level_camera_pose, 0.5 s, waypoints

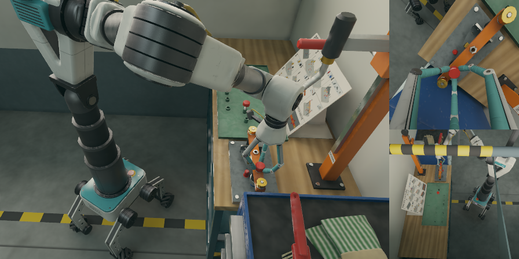R 224 679 486, 0 100 0, 99 0 16, 24, tips 0 -18 199, 16 9 199, -16 10 199. Base. Camera 1583, 1 72 69, 100 -2 0
R556670371500600500599500516024t500500500i500500500m500500500 B500500500

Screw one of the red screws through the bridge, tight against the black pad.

R556670371500600499538499408027t500530489i462480481m535475481
